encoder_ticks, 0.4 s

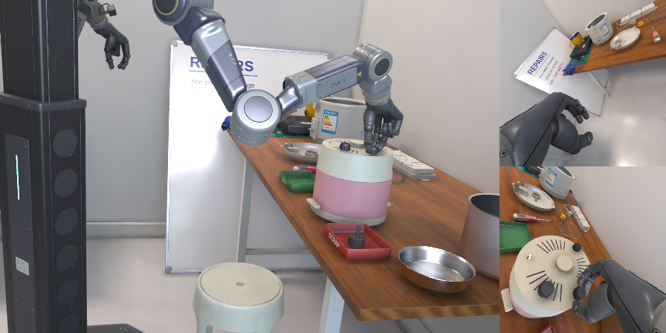R joints 91 47 -51 83 53 -78 -25, 406 -570 213, -1 0 -100, 99 -15 -1, 32, tips 15 24 124, 24 70 126, 6 70 125, -10 41 61, -22 39 57. L joints 60 33 -30 127 40 -115 -3, 386 310 314, 0 0 -100, -100 9 0, 23, tips 15 -28 124, 24 -66 126, 7 -66 125, -10 -40 66, -22 -39 60. Torso joints 638. Base. Camera -732 -883 460, 83 48 -28, 52 -85 9
3083,2585,1467,2989,2656,1155,1763,32,15,24,124,24,70,126,6,70,125,-10,41,61,-22,39,57,2732,2425,1704,3497,2508,738,2011,23,15,-28,124,24,-66,126,7,-66,125,-10,-40,66,-22,-39,60,638,0,0,2048

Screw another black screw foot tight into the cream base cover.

2959,2754,1493,2637,2948,963,1125,32,15,24,124,24,70,126,6,70,125,-10,41,64,-21,39,59,2731,2426,1704,3497,2507,738,2011,23,15,-28,124,24,-66,126,7,-66,125,-10,-40,66,-21,-39,60,638,0,0,2048
